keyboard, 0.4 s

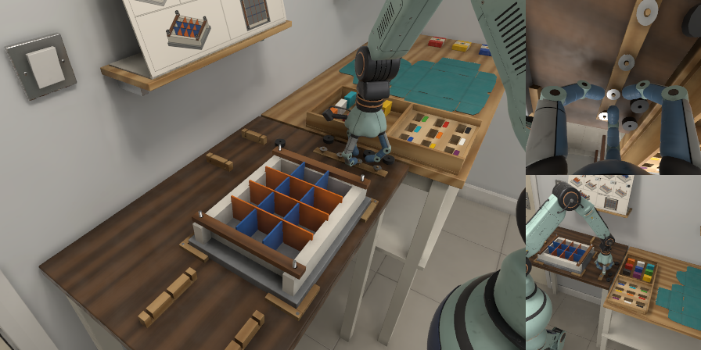R 235 535 751, 0 100 1, 73 0 68, 28, tips 0 -22 133, 20 11 133, -19 11 133. Base. Camera 554, -1 61 79, 100 2 0

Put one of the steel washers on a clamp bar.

> f5 x2 thumb 0 2 0 index -2 -1 0 middle 2 -1 0
